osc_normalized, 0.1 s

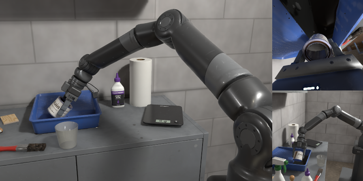R 634 -527 69, 57 13 -81, -23 97 -1, 73. Camera 356 489 472, -3 -95 -30, -100 4 0

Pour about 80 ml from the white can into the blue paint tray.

[-0.001, 0.006, 0.074, 0.000, 0.000, 0.000, -0.22]
